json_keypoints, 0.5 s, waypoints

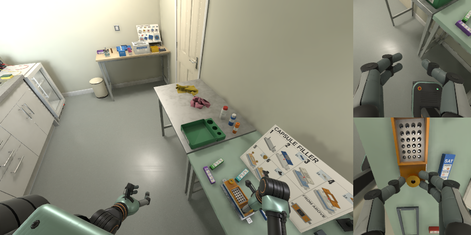R 413 -236 79, 0 0 -100, 64 -77 0, 26, tips 0 -22 145, 12 21 147, -12 21 147. L 294 250 161, 68 0 -73, 0 -100 0, 38, tips 0 28 145, 12 -28 147, -12 -27 146. Base. Camera 130 27 823, 70 24 -67, 32 -95 0
{"right": {"points": [413.1, -236.2, 199.2, 398.3, -218.6, 79.1, 427.7, -254.4, 79.2], "thumb": [0.0, -22.2, 145.4], "index": [11.5, 21.0, 146.6], "middle": [-11.5, 21.5, 146.9]}, "left": {"points": [212.4, 250.3, 248.5, 294.4, 221.1, 160.8, 294.4, 279.5, 160.8], "thumb": [0.0, 28.0, 145.1], "index": [11.5, -27.5, 147.0], "middle": [-11.5, -27.3, 146.5]}, "base": [0.0, 0.0, 0.000]}

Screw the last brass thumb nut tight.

{"right": {"points": [412.5, -237.9, 199.7, 390.6, -243.9, 79.6, 434.7, -232.4, 79.7], "thumb": [0.0, -22.1, 145.5], "index": [11.5, 20.9, 146.7], "middle": [-11.5, 21.3, 147.0]}, "left": {"points": [212.6, 250.2, 248.4, 294.6, 221.0, 160.8, 294.5, 279.5, 160.8], "thumb": [0.0, 28.1, 145.0], "index": [11.5, -28.1, 146.3], "middle": [-11.5, -27.2, 146.6]}, "base": [0.1, 0.0, 0.000]}
